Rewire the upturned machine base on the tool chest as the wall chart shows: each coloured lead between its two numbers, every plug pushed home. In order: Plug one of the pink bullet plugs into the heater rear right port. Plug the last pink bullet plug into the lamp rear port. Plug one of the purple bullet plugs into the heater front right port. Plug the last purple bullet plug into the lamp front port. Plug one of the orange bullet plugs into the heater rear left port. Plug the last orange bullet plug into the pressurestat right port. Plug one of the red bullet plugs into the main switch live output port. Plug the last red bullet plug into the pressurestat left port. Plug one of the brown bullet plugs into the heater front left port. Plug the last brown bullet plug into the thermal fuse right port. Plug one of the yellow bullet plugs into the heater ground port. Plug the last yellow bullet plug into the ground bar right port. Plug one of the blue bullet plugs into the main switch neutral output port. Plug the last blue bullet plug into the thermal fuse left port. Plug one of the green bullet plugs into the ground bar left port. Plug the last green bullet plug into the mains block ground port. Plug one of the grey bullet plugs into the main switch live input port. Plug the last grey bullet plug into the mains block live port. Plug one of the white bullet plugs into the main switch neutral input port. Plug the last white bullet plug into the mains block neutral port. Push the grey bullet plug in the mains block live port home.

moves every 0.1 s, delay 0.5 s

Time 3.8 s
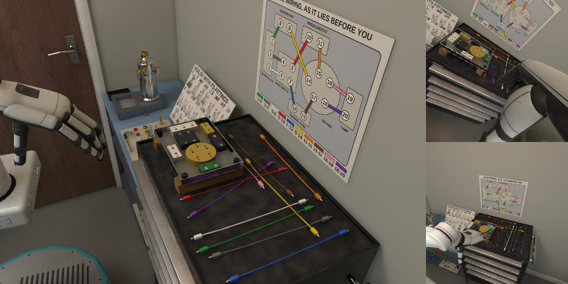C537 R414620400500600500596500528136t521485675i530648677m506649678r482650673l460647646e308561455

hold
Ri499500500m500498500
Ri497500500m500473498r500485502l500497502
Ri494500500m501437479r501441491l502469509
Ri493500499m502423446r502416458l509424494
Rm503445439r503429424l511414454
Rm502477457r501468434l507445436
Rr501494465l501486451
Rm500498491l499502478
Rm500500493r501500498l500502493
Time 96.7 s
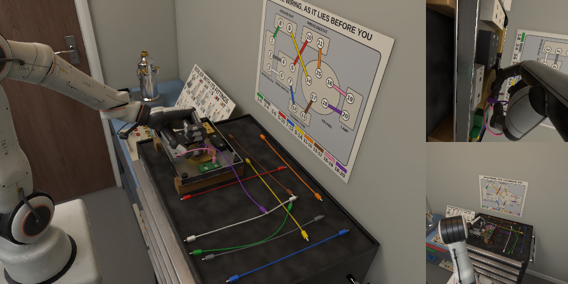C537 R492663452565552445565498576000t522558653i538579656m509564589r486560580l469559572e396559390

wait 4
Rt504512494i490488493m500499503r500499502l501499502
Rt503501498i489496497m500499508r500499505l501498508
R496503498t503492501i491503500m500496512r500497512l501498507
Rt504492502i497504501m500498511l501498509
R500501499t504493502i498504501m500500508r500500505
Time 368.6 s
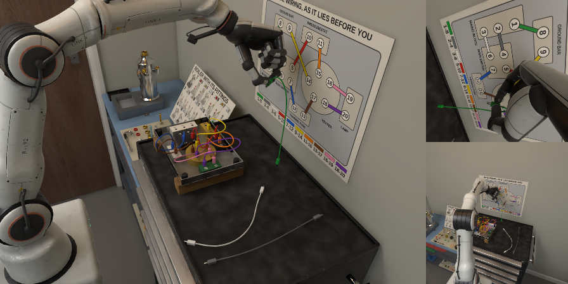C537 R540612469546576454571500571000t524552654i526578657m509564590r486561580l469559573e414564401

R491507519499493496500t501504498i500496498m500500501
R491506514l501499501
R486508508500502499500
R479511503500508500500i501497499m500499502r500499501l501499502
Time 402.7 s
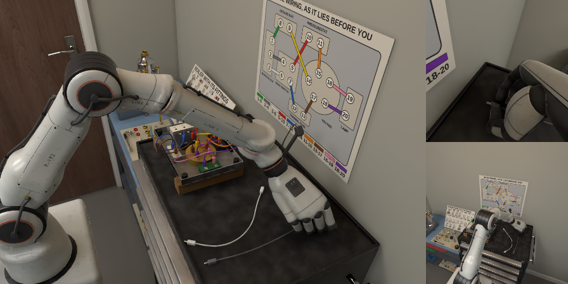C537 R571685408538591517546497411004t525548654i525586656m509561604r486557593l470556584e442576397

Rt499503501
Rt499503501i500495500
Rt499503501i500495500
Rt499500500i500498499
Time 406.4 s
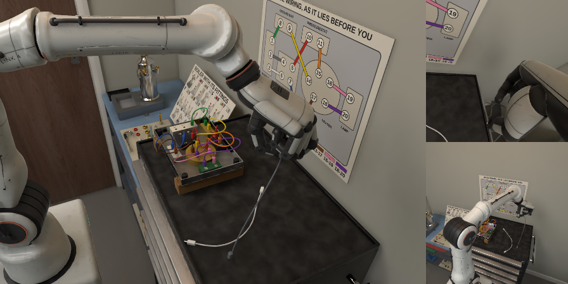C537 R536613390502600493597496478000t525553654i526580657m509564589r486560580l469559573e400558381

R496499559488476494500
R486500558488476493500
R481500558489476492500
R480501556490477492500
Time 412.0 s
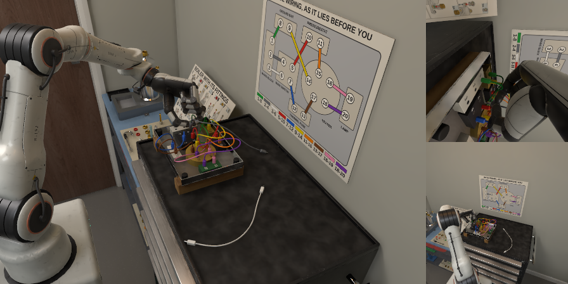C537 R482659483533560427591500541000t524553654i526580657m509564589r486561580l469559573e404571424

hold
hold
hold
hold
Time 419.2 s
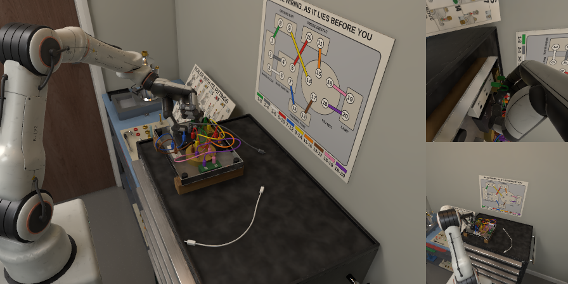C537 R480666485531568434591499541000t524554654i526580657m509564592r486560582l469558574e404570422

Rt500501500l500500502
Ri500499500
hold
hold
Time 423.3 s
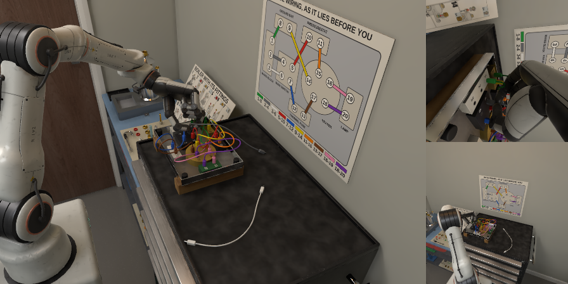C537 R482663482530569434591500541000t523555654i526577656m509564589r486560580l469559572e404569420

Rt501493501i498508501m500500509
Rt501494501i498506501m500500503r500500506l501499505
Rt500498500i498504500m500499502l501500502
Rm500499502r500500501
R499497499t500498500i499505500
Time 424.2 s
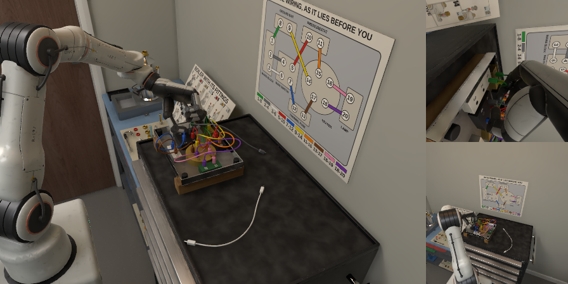C537 R481664482530568433591500541006t524547655i525587656m509562604r486557594l470556584e404569420

R501481498497515499500i501495500
R503485494496517499500t500503499i500498499
R505491491496518500500t501508497i501494497m500500497r500500497l500500498
R507497488496519500500t500499499i500498499m499500500r500500499l500500501
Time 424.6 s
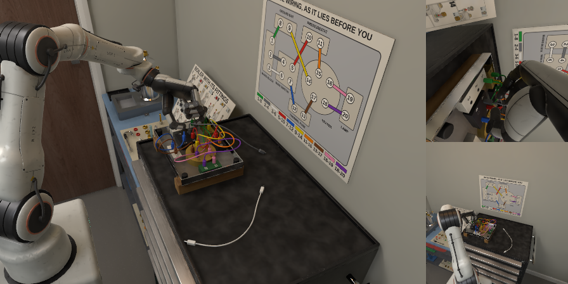C537 R481660483529568433592500539009t524546655i524591657m509562605r486557594l470556584e404569420

R507503487496519500500t501503498i501493498m500500498r500500498l500500498
R506511488496518500500t500496502i500502502m500500502r500500502l500500501
R505517490496517500500t500503500i500498499m500501499r500500499l501500499
R503516493497513500500t499498502i499503502m500501502r500500502l501500502
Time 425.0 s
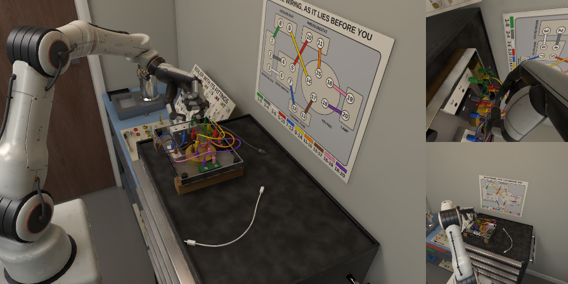C537 R481653481514565426598500518005t524548654i525587656m509561605r486557594l470556584e407572426

R501508496498506500500
Rt500497501l500500501
Ri500501501
Ri500501500
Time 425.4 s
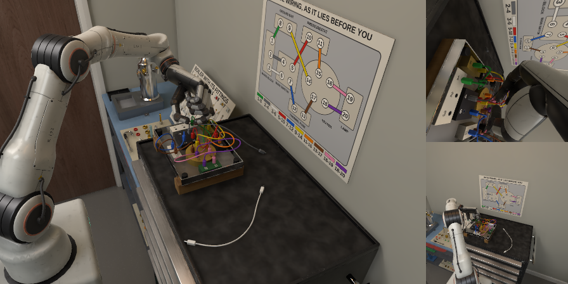C537 R482655477492562422600500490001t525550653i526584656m509561604r486557593l469555583e414580434

hold
hold
R500499498
hold
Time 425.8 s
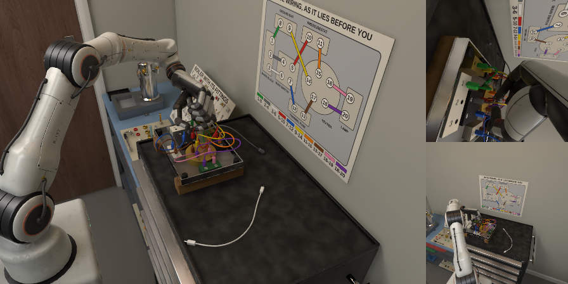C537 R483658476486561422598500482004t524548654i525585657m509562605r486557594l470555585e418585438

R500499498
hold
hold
R499508497t500502500i500499500
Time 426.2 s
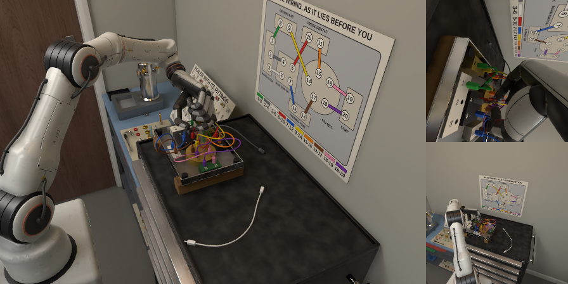C537 R483658476486560422598500482005t525548654i525586657m509562605r486557594l470555585e418585438

R498516497t500505498i500496498m500500498r500500498l500500498
R498513497t500505500i501495500m499500500r500501500l501500500
Rm500500501r500500501
Rt500497501i500497501r500500501l500500501
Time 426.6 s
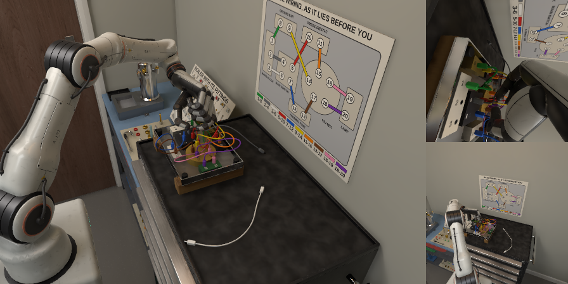C537 R483658476486560422598500482005t525548654i525586657m509562605r486557594l470555585e418585438

Ri500496500m500500501
Ri500495500
hold
Rt500504499i500498499
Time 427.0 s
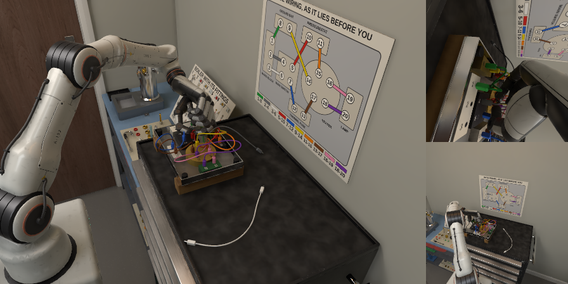C537 R483663475486560421598500482000t524551654i526583656m509562604r486557593l470555584e418586439

Rt501510497i501492496m500500496r500501496l501501497
Rt500506500i500499500m500501500r499500500l501500500
Rt501503499i501497499m500500499r500500499l501500499
Ri501497499m500500499r500500499l500500499
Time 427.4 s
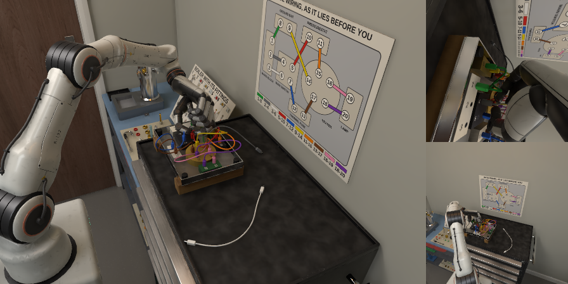C537 R483663475486560422598500482001t524549654i526580657m509562605r486557594l469555585e418586439

Rt501502499m500500497r500501497
R499503499i500496499l500500498
R499505499t501503499i500496499m500500498r500500498l501500498
R499505497m500500498r500500498
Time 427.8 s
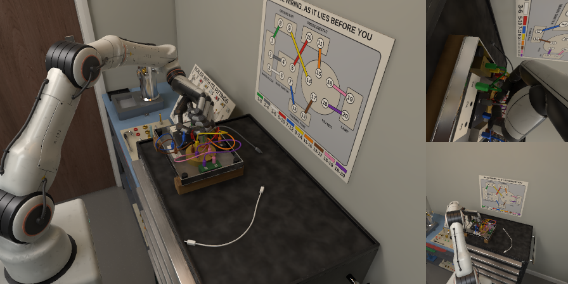C537 R483663475486560422598500482000t524552654i526579656m509562603r486558592l470556583e418586439

R498505495
R498506497t502504499i501495498m500500498l500501499
R498507498r500501498l500501499
R497507498
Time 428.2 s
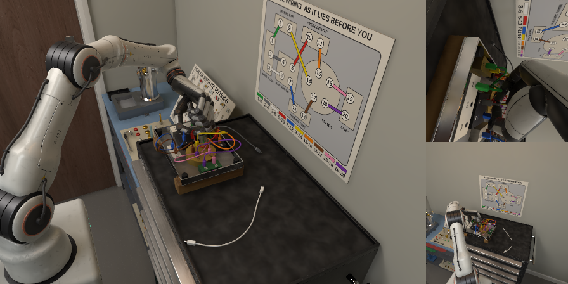C537 R483663475486561422598500482000t523552654i526578656m509562601r486558590l470556582e418586439

R496508498t503505499i501494498m500500498l500500498
R497507497
R498507496t503506498i501492497m500500498r500500498
R498505497
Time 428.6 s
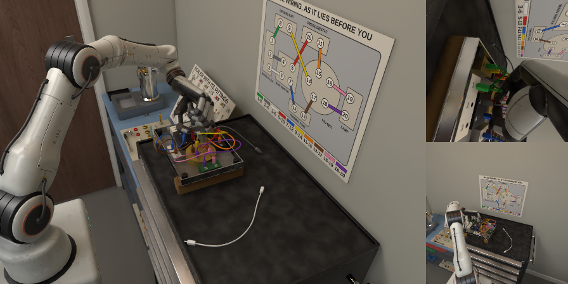C537 R483663475486561422598499482000t522552653i526578656m509562599r486558588l470557580e418586439

R498503498t504507498i502491497m500500498l501501499
R498502498t504508497i502491496r499501498l501501499
hold
Rt503509497i502489495m500500498l500500499
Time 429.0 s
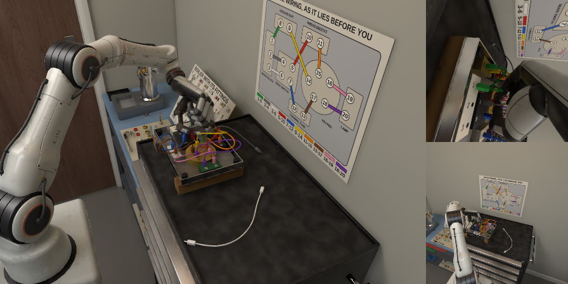C537 R483664475486562422598499482000t522553653i526578656m509562597r486558587l469557578e418586439

hold
Rt503510496i502488494m500501498r500501498l500500498
Rt503510496
Rt503506498i501493496m500500502r500500501l501500501
R498504498t503499501i500501499m500499508r500498507l501498506
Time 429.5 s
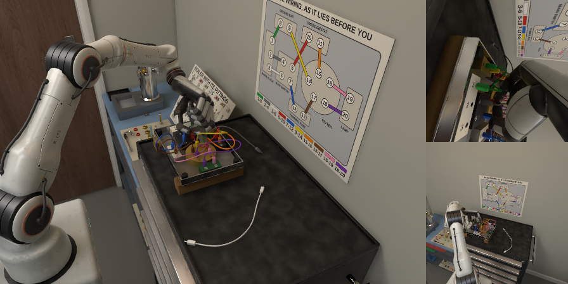C537 R483663475486561422598499482000t523553653i527578656m509562594r485559584l469558576e418586439

Rt502494502i498506500m499500509r500499505l501499504
Rt503493503i498507501m499501506
Rt503493503i498506501m500500503r500500503l500500502
Ri499504501m500500503
Rl500500502
R499499498t500497500i499504500m500500502r500500503l501500502
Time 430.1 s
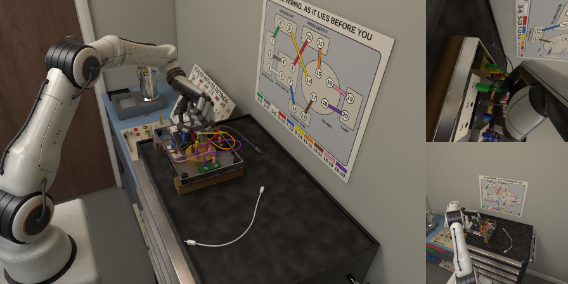C537 R483663475486561422598500482000t522554652i527579656m509562598r486558587l469556579e418586439

R499495499t500495500i499505500l501500502
R500489500m500499501r500499502l501500502
R501482502501500500500t500498500r500499501l500499502
R501477504502500500500t500501500
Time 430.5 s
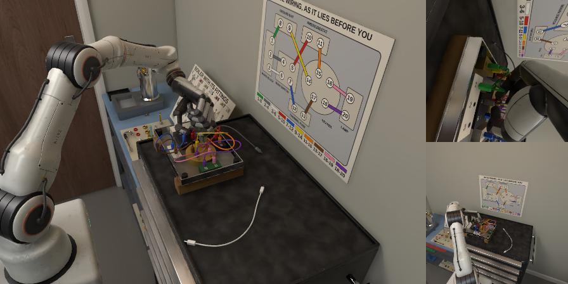C537 R482664475486561422598500482004t525548655i525586657m509562604r486558591l469556581e418586439

R502470505505500499500i500498500
R506465505508498498500l501500500
R514461503511497498500i501497500
R519463502512496498500i500498500
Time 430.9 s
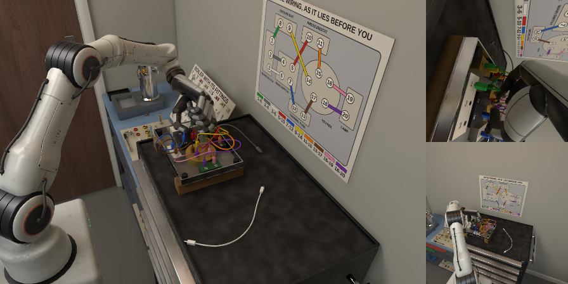C537 R482662476486560422598500482011t525544654i525590657m509562605r486558593l470556584e418586439

R513478500508498499500
R504492500
hold
hold
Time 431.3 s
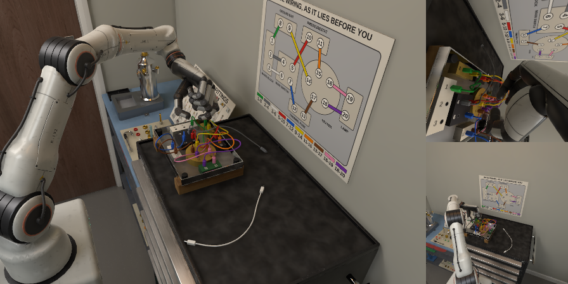C537 R485648479488568427599500484009t525545654i525590657m509562605r486557594l470555585e416582435

hold
hold
R499499498
R500498498
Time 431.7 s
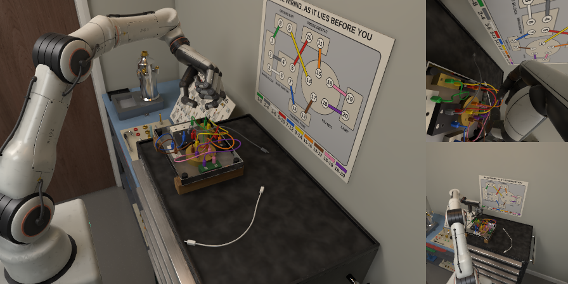C537 R490641480490574434599500486008t525545654i525588657m509562605r486557594l470555585e416578431

R501484498
R505467498501499500500
R520461497507495499500
R537466495515490499500
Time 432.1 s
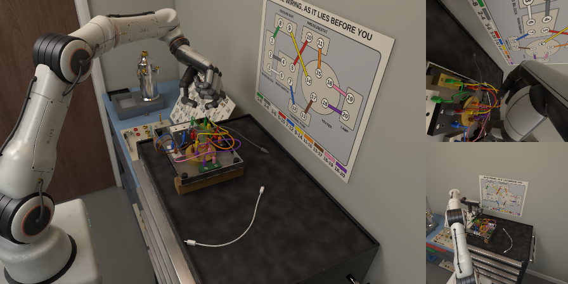C537 R490641480491574434599500486008t525545654i525588657m509562605r486557594l470555585e416578431

R544478493520487499500
R541489494522486500500
R540495495524485500500
R545496495525484501500
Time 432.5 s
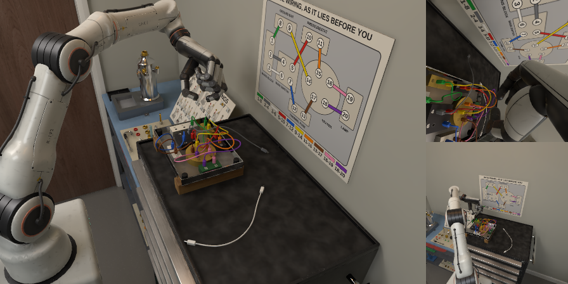C537 R492632480492576435599500488008t525545654i525588657m509561605r486557594l470555585e416578430

R547500494523484502500
R538516490514485503500
R524535487506484502500
R517549489502480501500
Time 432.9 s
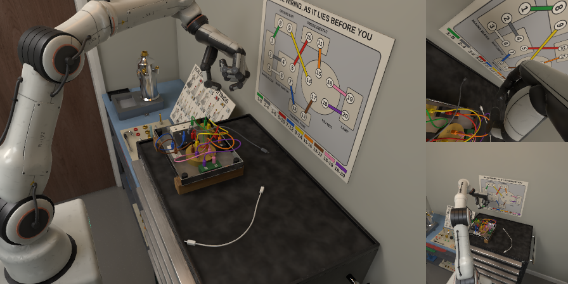C537 R511625479501590457600502508008t525545654i525588657m509561605r486557594l470555585e417571417

R516555492502476499500
R517558497503475496500
R516557501504477493500
R515555504503481492500
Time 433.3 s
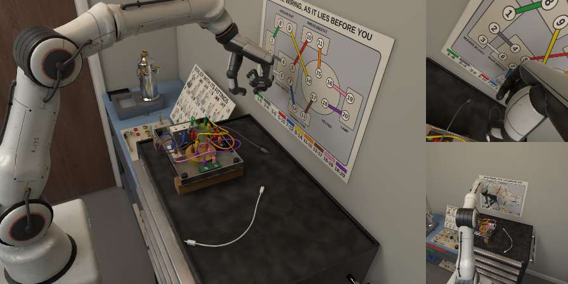C537 R527628478502598479596504529008t525545654i525588657m509561605r486557594l470555585e420567407

R514550505503486493500
R511543504502492496500
R509534503501496499500
R504518501
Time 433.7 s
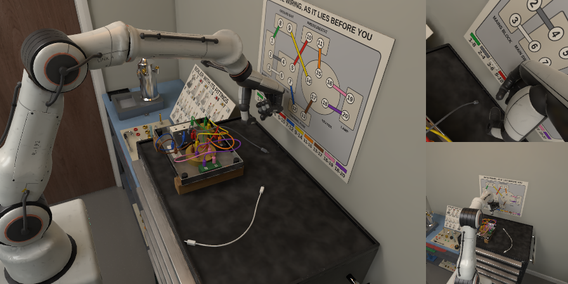C537 R536651476509598481580504559008t525545654i525588657m509561605r486557594l470555585e424568404

R500505499
hold
hold
hold
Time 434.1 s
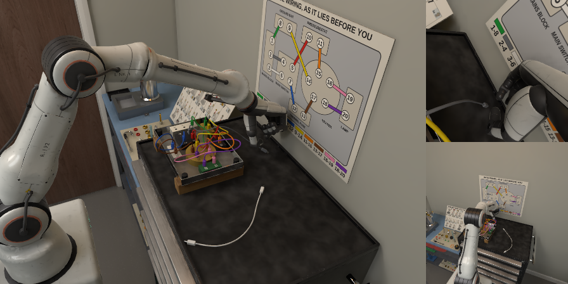C537 R543674479520597486565497576008t525545654i525588657m509561605r486557594l470555585e431572406

hold
R499500500
hold
hold
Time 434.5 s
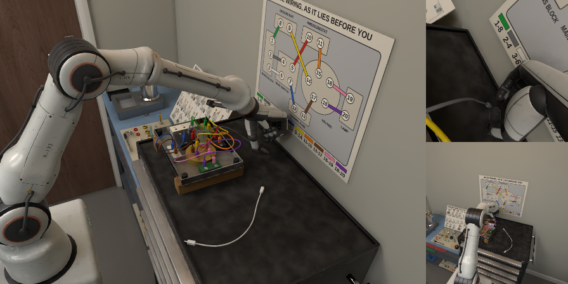C537 R544677479520597487564496577008t525545654i525588657m509561605r486557594l470555585e433574407

R499499499500499499500
R499498498499494498500
R499497498497488497500
R499497498497485496500
R499498499498485496500
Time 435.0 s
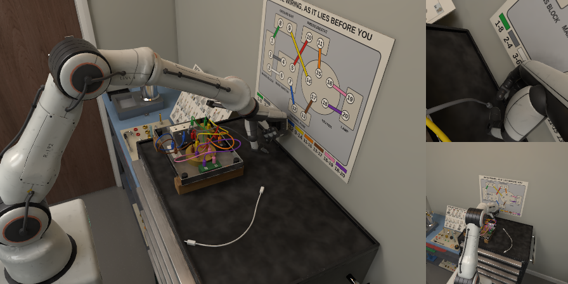C537 R544678480520597487564496577008t525545654i525588657m509561605r486557594l470555585e434574407

R499498498499487496500
R499498498499489497500
R499498498
hold
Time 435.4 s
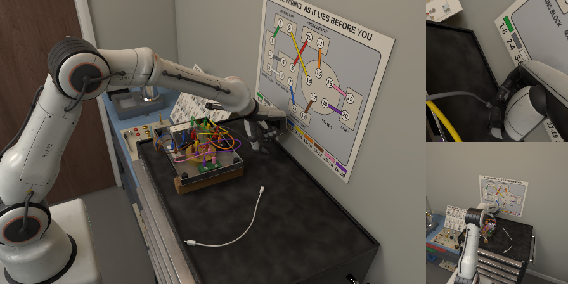C537 R544677479523596487559496581008t525545654i525588657m509561605r486557594l470555585e433573406

hold
R500509501500501500500
R502518503500502500500t500502499i501497498m500500499r500500499l500500499
R501519503t500501500i501497500m500500501r500500501l500501500
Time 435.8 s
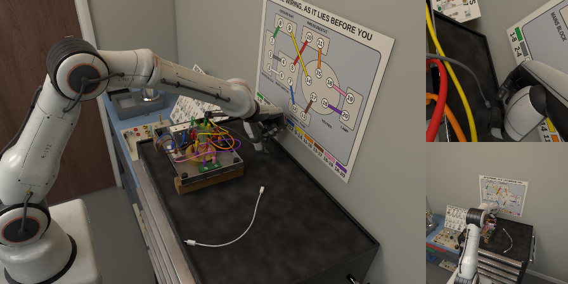C537 R544676479533594490538497592008t525545654i525588657m509561605r486557594l470555585e434573405

R500512501i500499500m500501500r501500500
R499507499t500502499i500497499m500500498r500500498l500500499
R500505499t500499500i500499500m499500500r500500499l500499500
Rt500502499i500497499m500500499r499500499l500500499
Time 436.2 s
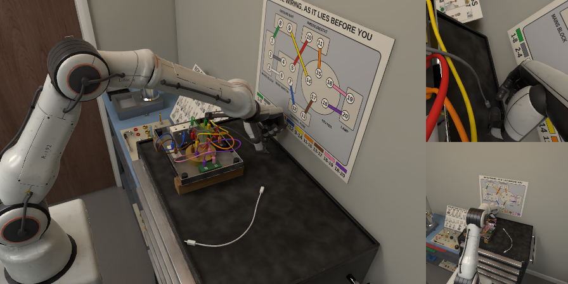C537 R545677479533594490538497592008t525545654i525588657m509561605r486557594l470555585e434573405

R499500499t500501501i500501501m500500502r500500501l501500501
Rt500501500i500499500m500500501l501500500
Rt500503499i500497499m500500497r500501497l501500497
Rt500505498i500494498m500500495r500500496
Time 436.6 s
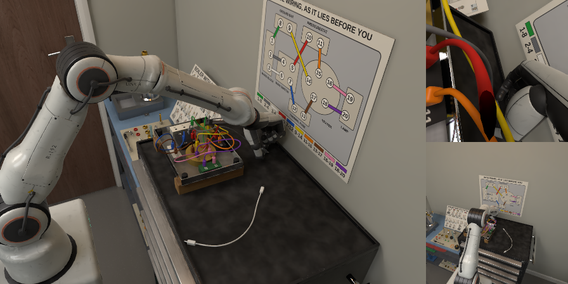C537 R545684480533594489539497592006t525547654i525586656m509562605r486557593l470556584e437576407

R499498499t500504499r500500496l501501496
R500494499i500498500m500500495r500500496l501501496
R500490499m500500496r500500496
R500488499t500502500i500499500m500500496r500501496l500501497
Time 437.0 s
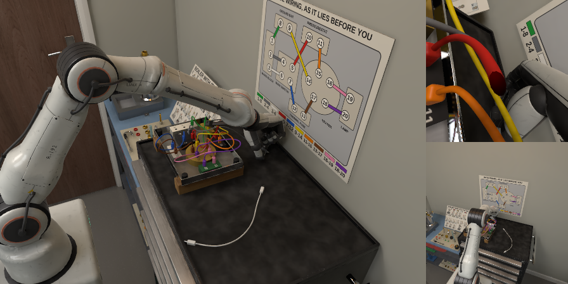C537 R545685480533594490539497592004t525548654i526585656m509561605r486557593l470555584e437576407

R499486499t500502500i500498500m500500496r500501496l500501497
R499484499t500503499i500497499m500500496r500501496l500501497
R499486499t500503499m500501496r499501497l500501497
Ri501496499m500501497r499501497
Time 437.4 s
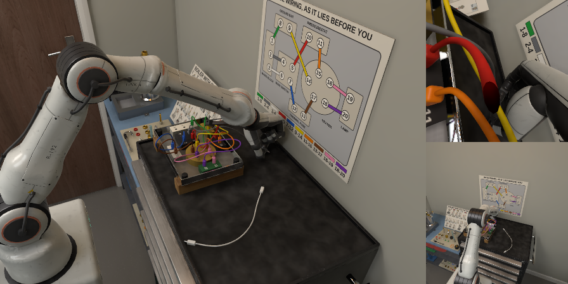C537 R545684480533594490539497592000t525551653i526581655m509561598r486557587l470557579e437576407

Rt500503499m500501497r499502498l500501498
Rm500502498r500502498
Rt500504499l500501499
R498498500500497500500t500505499i500496498r500502499
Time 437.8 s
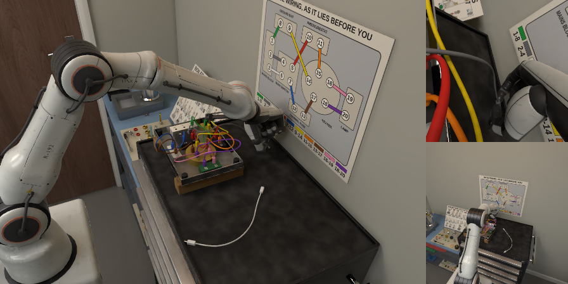C537 R545678480533594490539497592000t525552654i526580656m509562593r486558583l470558575e435574406

R496497501500491499500
R495496503500486499500t500505498
R494496506500483499500i501495498
R494497508500482500500t500505498
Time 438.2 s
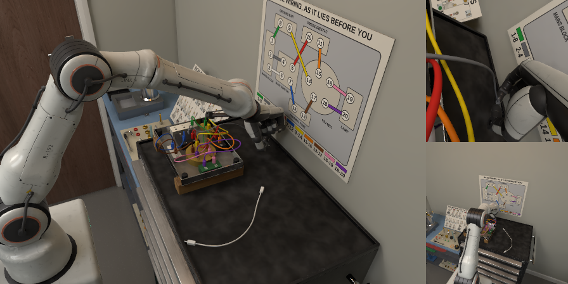C537 R545677480533594490539497592000t525552654i526580656m509564589r486560580l469559573e434574406

R494499508500482500500
R494499509501482499500
R493501509501482499500
R494502509501482500500
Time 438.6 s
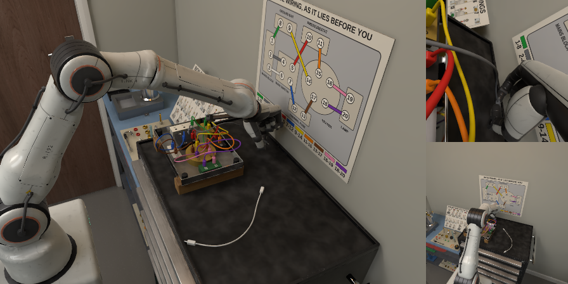C537 R544676482535593494524497597000t525553654i526580656m509564589r486561580l469560572e435574405

R495504509501481500500
R496506508501482500500
R495508507501483500500
R496509506500485500500
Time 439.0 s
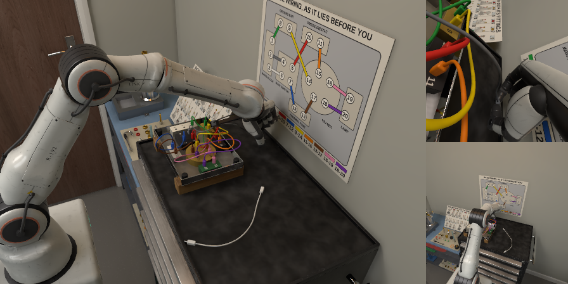C537 R541676487538593504497497600000t525553654i526580656m509564589r486561580l469560572e438576405

R497510504500488500500
R498510502500492501500
R499509500501496501500
R499506500
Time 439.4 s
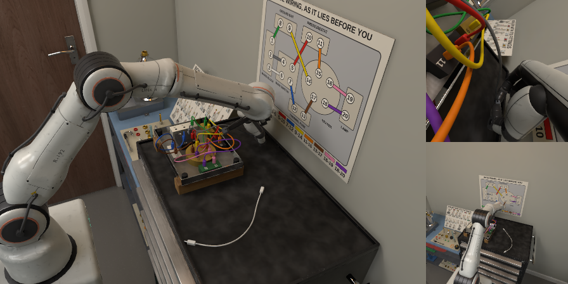C537 R539678492536592515469497595000t525553654i526580656m509564589r486561580l469560572e444581407

R499503499
Rt500503499i500497499
Rt499500500i500499500
Rt500499500i500501500
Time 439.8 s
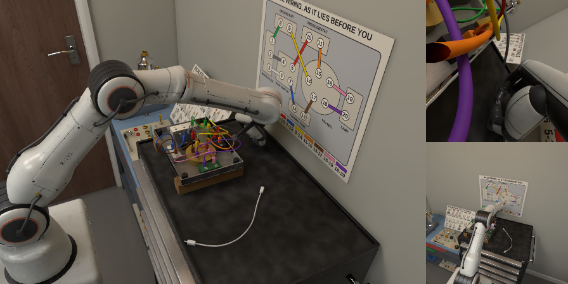C537 R538683494533592520454497589000t525553654i526580656m509564589r486561580l469560572e449586409

Rt500498500i500502500
Rt500498499i500502499
Rt500497500i500503500
Ri499503500m500499502r500499501l500499501
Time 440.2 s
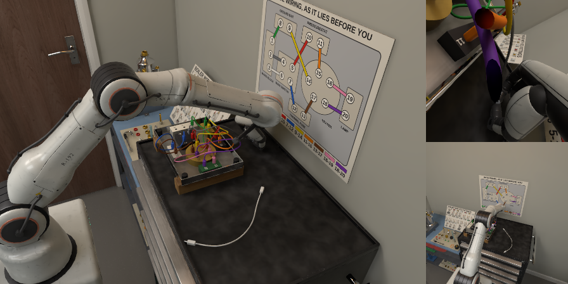C537 R538684494533592521454496589000t525552654i526580656m509564589r486561580l469560572e450587409

Rm500499507r500497504l501497504
Rm500499508r500498504l502496506
Ri500501500m500500509r500498509l501498507
R499497499t500497500i500503500m500500504
